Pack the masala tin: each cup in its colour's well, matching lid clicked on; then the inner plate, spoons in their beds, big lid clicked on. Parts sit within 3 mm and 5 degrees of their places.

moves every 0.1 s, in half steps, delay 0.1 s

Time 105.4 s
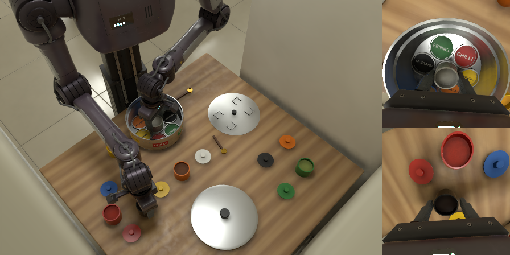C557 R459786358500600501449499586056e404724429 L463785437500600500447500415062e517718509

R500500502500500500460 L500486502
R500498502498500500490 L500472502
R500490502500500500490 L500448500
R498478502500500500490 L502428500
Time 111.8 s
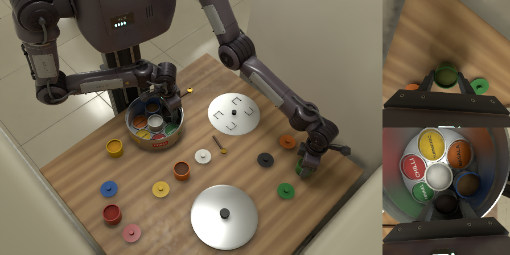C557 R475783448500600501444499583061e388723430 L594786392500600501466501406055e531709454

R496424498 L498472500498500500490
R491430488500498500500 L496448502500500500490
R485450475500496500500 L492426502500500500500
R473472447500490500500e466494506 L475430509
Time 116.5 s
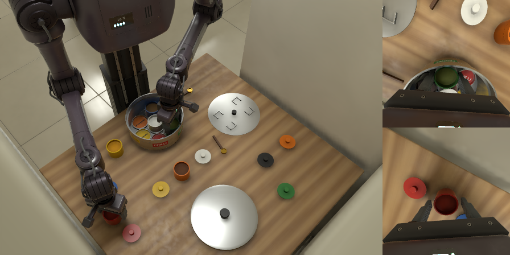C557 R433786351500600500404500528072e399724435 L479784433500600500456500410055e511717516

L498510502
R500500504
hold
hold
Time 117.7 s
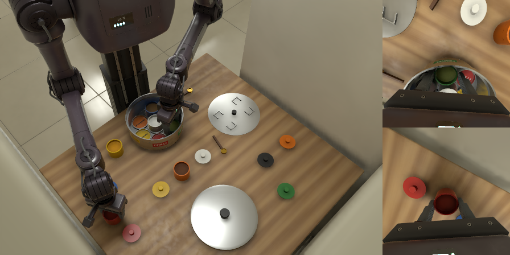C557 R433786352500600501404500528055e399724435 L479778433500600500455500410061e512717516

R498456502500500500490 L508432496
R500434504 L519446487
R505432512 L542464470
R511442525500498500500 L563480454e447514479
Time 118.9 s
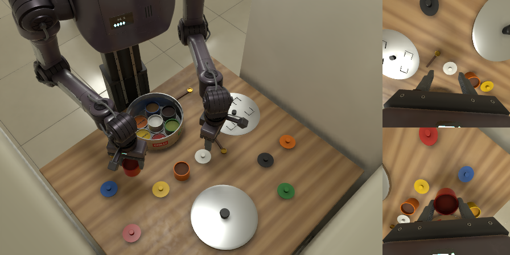C557 R451765389499600500402499518055e383721447 L517765404499600501455501410061e498724491

R546488600502490498500e478496493 L519498487
R546488600502492498500e483500481
R546490598500494500500e490502471
R543492594500494500500e502504468
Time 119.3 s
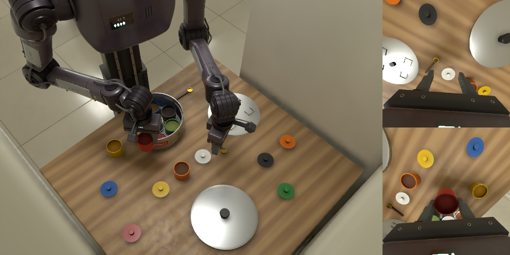C557 R461762411499600500401499512055e378720443 L519765402500600501456500410061e498724489

R534500574500494500500
R525506551
R513508525
R505510510
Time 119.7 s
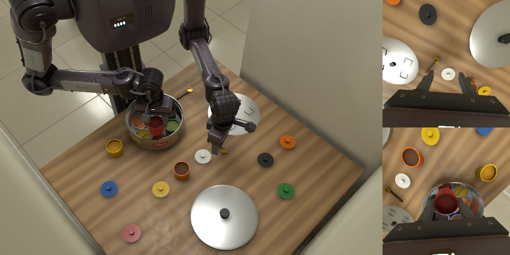C557 R467763422499600500400499509055e379721438 L520765402500600501456500410061e498724489

R500512502
R498510500
R498504500
hold
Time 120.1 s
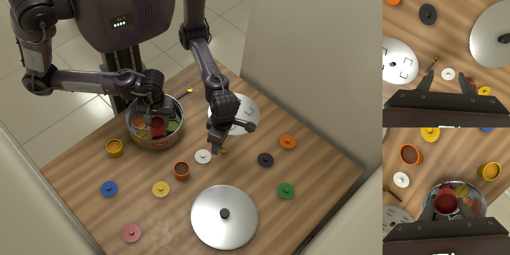C557 R467765423499600500400499509055e379721438 L519765402500600501456500410061e498724489

hold
R498522502
R498546502
R500560500
R500562500
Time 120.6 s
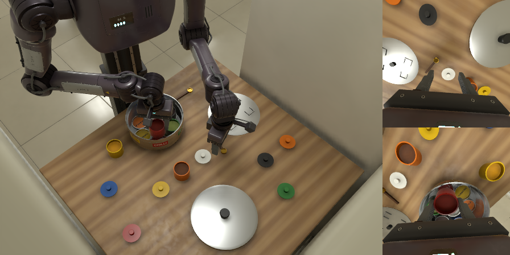C557 R467772423499600500400499509055e378721437 L519765402500600501456500410061e498724489

R498554502
R498542502
R500530502
R500520502
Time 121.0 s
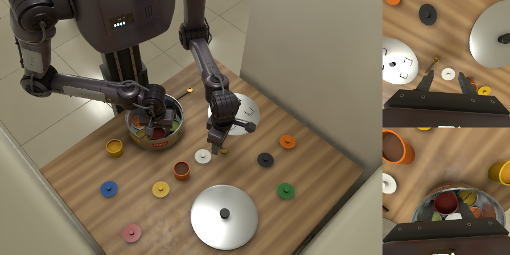C557 R467783422499600500400499509055e378721436 L519765402500600501456500410061e498724489

R498510502
R498502502
hold
hold
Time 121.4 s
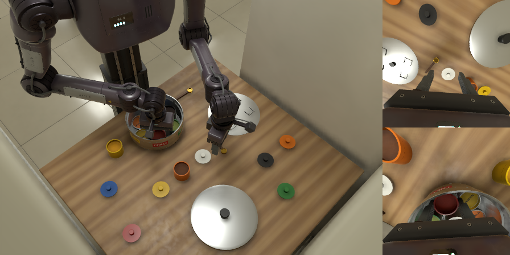C557 R467785422500600500400500509055e378721436 L519765402500600501456500410061e498724489

R498500502500500500510 L500498502500500500511
R498498502500500500506
hold
R498496502
R500486502
R500472502
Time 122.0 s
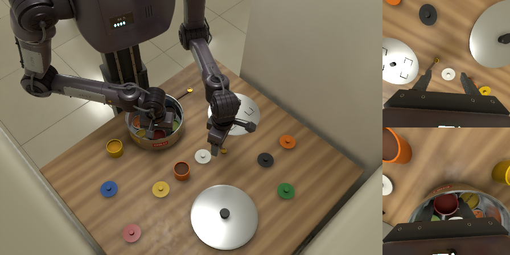C557 R467785423499600500400499509061e378721437 L520765402500600501456500410072e498724489

R500448500
R498426500
R494424500
R486440497500502500500 L494500500
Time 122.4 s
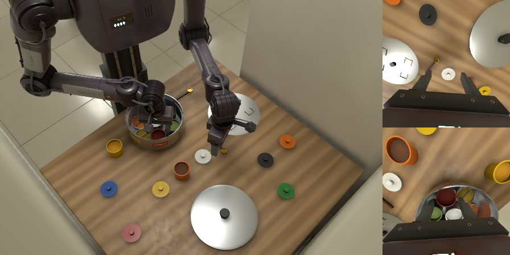C557 R467772422500600500400500509061e378721438 L520765402500600501456500410072e498724489

R459464488500510500500 L478504493498502500500
R429486480500520500500 L457510484498506500500
R410504475500528500500 L433516478500512500500
R402514472500534500500 L414522471500516500500
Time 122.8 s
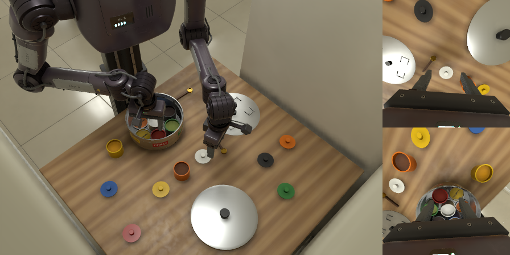C557 R456766419500600500402500520061e366715443 L513767400500600500453500412072e499724488

R402518472500536500500 L408524465500518500500
R406522471500534500500 L410526467500520500500
R418526475498526502500 L422526472500516500500
R433530480498520502500 L439524480498510500500
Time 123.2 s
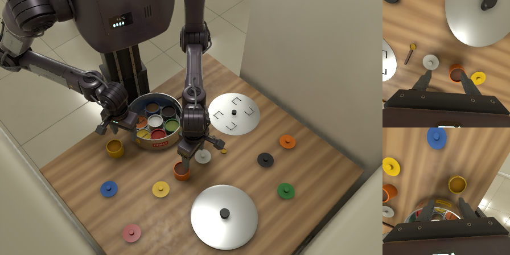C557 R435770412501600501410500544061e357705460 L493773392500600501441501419072e499724481

R461532488 L465520488498506502500
R486530499 L488516499
R500518502 L498508500
L500502502
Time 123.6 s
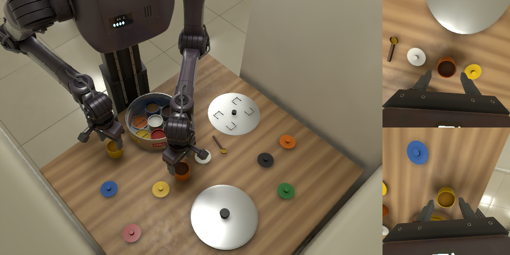C557 R427777410500600501413500550061e360703467 L487777390500600500438500422072e498724479

R500500502
R500500502500502500500
hold
hold
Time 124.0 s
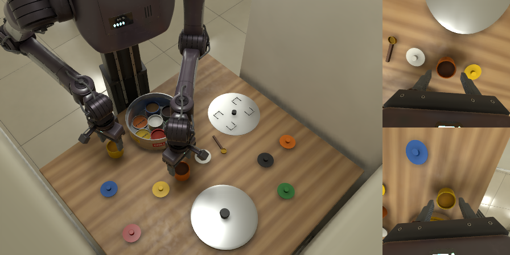C557 R428777410500600501413500550061e360703466 L487777390500600500438500422072e498724479

hold
hold
hold
R502498504
hold
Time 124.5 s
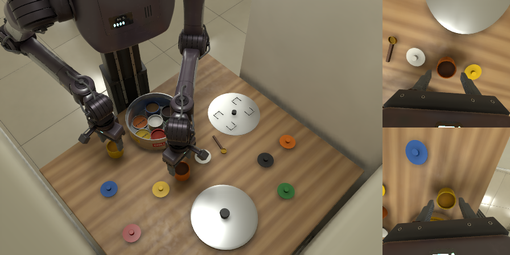C557 R428777410500600501414500550061e360703466 L487777390500600500438500422072e498724479

hold
R500500502
hold
R500508502500500500511 L500506502
R500522504 L500522502
R500530504 L500532502
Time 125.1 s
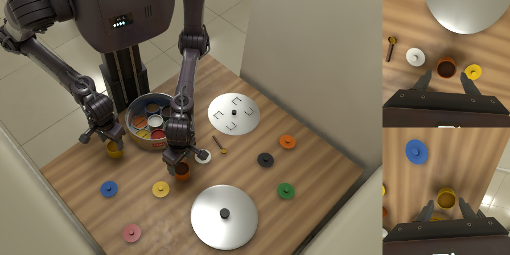C557 R428779410500600501414500550061e361704466 L487778390500600500438500422072e498724479

R500532502 L500532502
R500528502 L500526502
R500522502 L500520502
R500512502 L500512502
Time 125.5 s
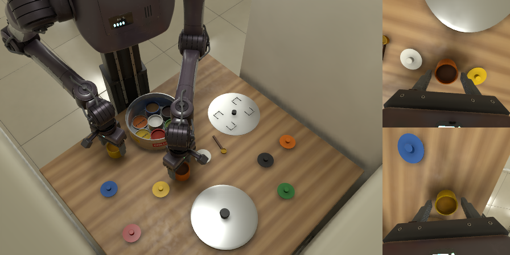C557 R428785411500600501414499550072e363705467 L487785390500600500438500422072e498724479

R500504502
hold
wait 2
R500498502500500500460 L500500502500500500460
R500498502500500500460 L500500502500500500460
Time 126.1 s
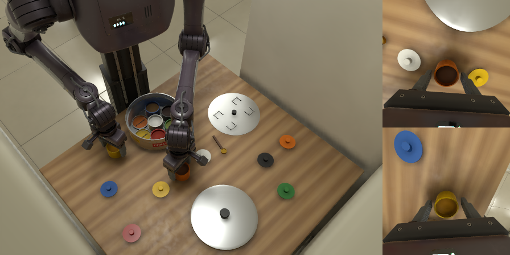C557 R428786410500600501414500550072e363705467 L487786390500600500438500422072e498724479

R500500502498500500460 L500498502500500500460
hold
R498498502500500500460
R500498502500500500490 L500498502500500500460
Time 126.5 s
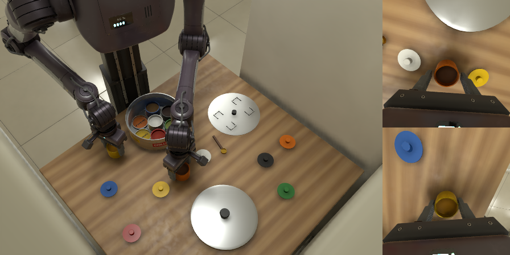C557 R428786410500600500414500550055e363705467 L487786390500600501438500422057e498724479

R500498502500500500490 L502498502500500500490
R500500502500500500490 L502498502498500500490
R500488504 L500490502498500500490
R500470504 L500474502
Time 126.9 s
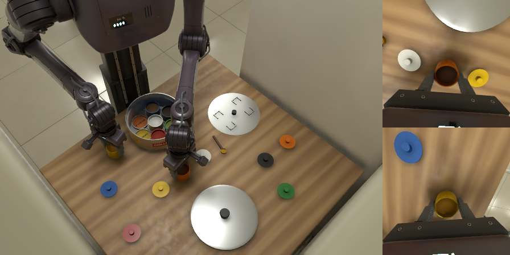C557 R428786410500600501414500550055e362705467 L487786390500600500438500422055e498724480

R500446502 L500454502
R500422502 L500436502
R506418508e475490483 L505434512
R517432513500504500500e476498469 L514444527
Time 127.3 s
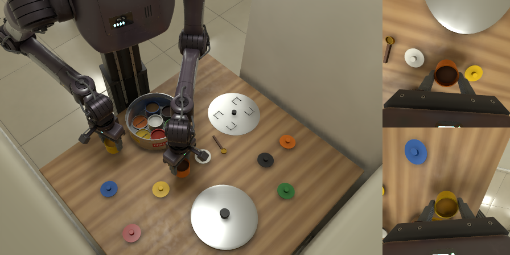C557 R428773411500600500414500550055e357702465 L487775390500600500438499422055e498724480

R537450524500512500500e476514439 L527458549
R565462542500524500500e486530405 L540466568
R577474554500530500500e508540395 L549476579
R579484556502532500500e535544412 L549480583
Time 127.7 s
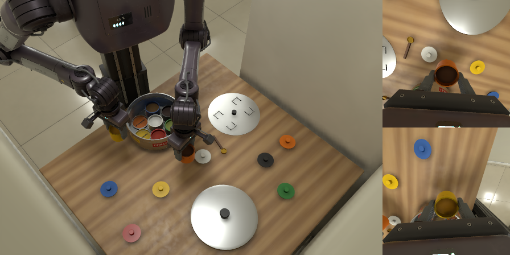C557 R438763417500600500421500561055e354707445 L494766402500600499438499422055e499724493

R567494546502526500500e545540441 L549482583
R546502533500516500500e536526472 L547484581
R525508521e522514493 L540486570e479482559
R511512509502502498500e508506502 L527488551e480486539
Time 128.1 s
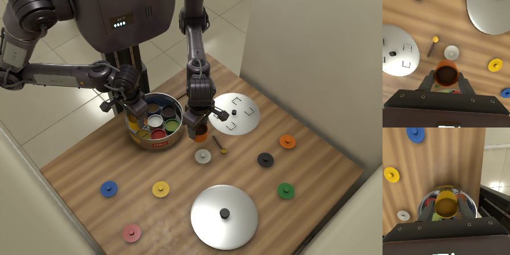C557 R450762425499600500432499573055e361713436 L504763419499600500438499422055e496720510

R502514502e502502504 L516494529e489492521
R498512500e500500504 L507498512e498498506
R498510500e498500502
hold
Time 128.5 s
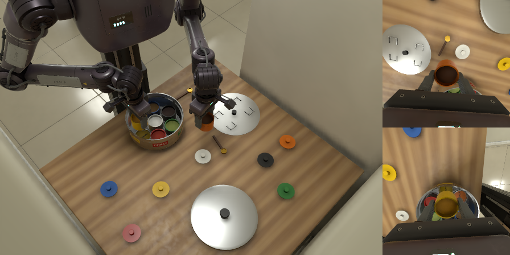C557 R451765426500600501432499573055e361713437 L507762424500600500438500422055e494719513

R500500502 L498498502
hold
L498498502
hold
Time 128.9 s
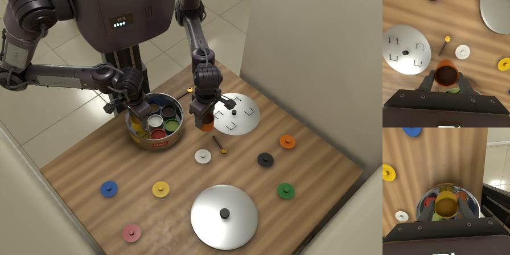C557 R451765426500600501432499573055e361714437 L507762424500600500438500422055e494719513

hold
hold
R498498502
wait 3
R500522502
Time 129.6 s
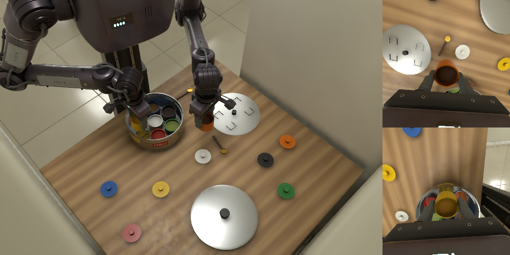C557 R451765426500600501432499573055e361713437 L507762424500600500438500422055e494719513

R500546502
R498560502
R498564502
R498554502
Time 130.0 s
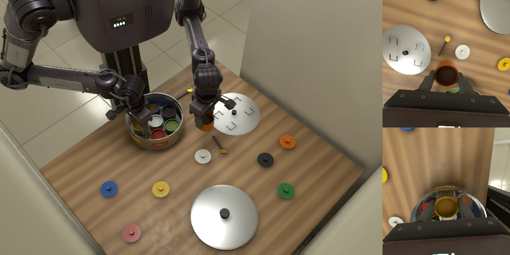C557 R451778426500600501432499573055e362714439 L507762424500600500438500422055e494719513

R500540500
R500530500
R500522502
hold
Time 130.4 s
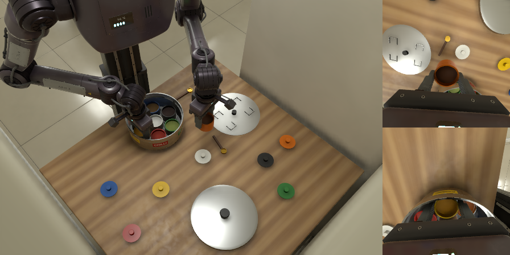C557 R451785426500600501432499573055e363714440 L508762424500600500438500422055e494719513

R500502502
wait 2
R498500502500500500510
R498498502500500500506
hold
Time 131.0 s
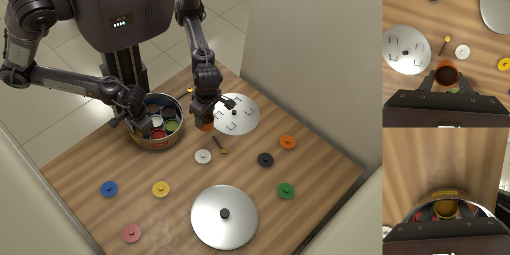C557 R451785426500600501432499573055e363714440 L508762424500600500438500422055e494719513

R498496502
R500486502
R500470502
R500442500
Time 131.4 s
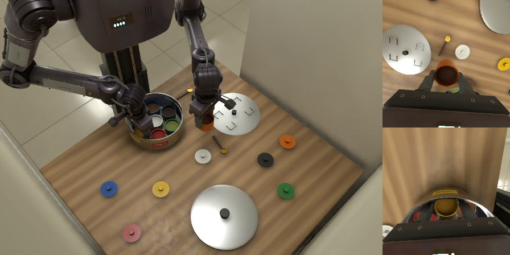C557 R451782426500600501432499573061e363714439 L507762424500600500438500422055e494719513

R498422500
R496428494e492494496
R489446485500498500500e495496510 L496498502
R479470457500492500500e498494538 L478498509500498500500
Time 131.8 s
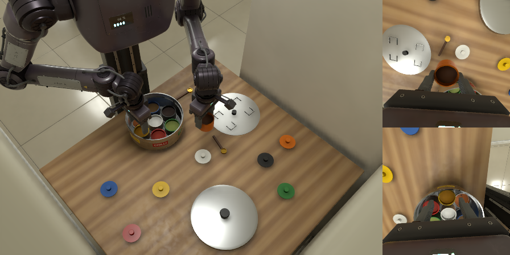C557 R450768424500600501431500573061e361713439 L507762424500600500438500422055e494719513

R466490430500484500500e508494564 L455498517500494500500
R459506414498478500500e522498577 L431498522500490500500
R455514408498474500500e542504574 L413498527500486500500
R453518407498474502500e562510561 L406498530500482500500
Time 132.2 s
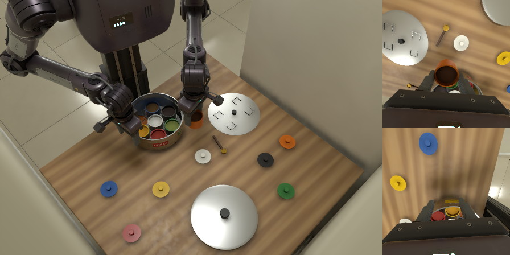C557 R441768406501600501421500561061e366712455 L493761428500600500444500417055e502717518

R454520404498474502500e573516542 L404498530500482502500
R454520404500474500500e577522518 L402498530500480502500
R457520406500474500500e574524498 L402498530500480502500
R459522416498480500500e563524482 L402498530500480500500
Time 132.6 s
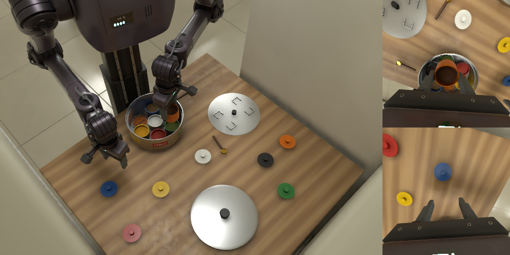C557 R432772385500600501411500545061e383717461 L472761435500600500457500410055e514717514

R466522430498484500500e549520475 L402498530500482500500
R479520457e527512478 L406500530500484502500
R491516482e507504488 L413502527500486502500
Re498502494 L437506520500490502500
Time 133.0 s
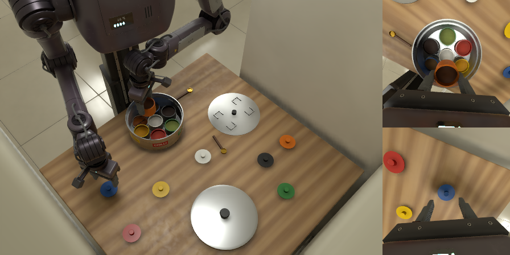C557 R427777375500600501408500538061e390720457 L452762441500600500469500405055e517720503

L463508512
L484510507
R502500500 L494508502
L500510500
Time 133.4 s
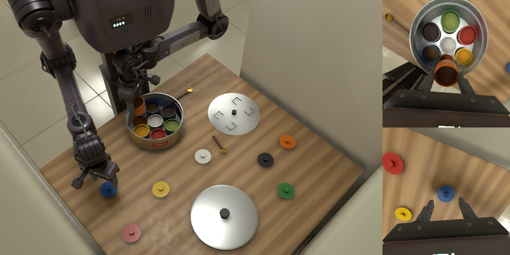C557 R426777375500600501408500538061e390720457 L447764443500600500470500405055e515721500

L500508500
L500504502
hold
hold
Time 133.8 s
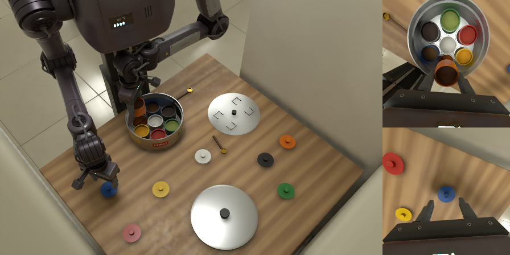C557 R426777374500600501408500538061e390720457 L447765442499600500470500405055e515721501

hold
R500516504500498500473 L498522502
R498534504 L496544504500498500500
R498544504 L498560504
R498544502 L498564502
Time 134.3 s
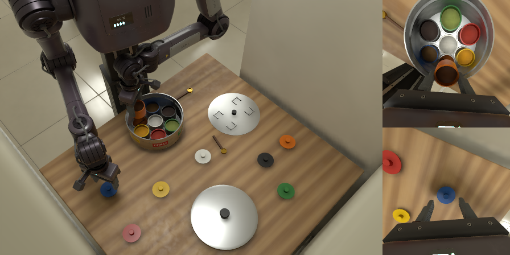C557 R426782375500600501407500538061e390720457 L447772443500600500471500404055e516721500

R500534502 L500556502
R500522502 L500542502
R500510502 L500530502
L500520502
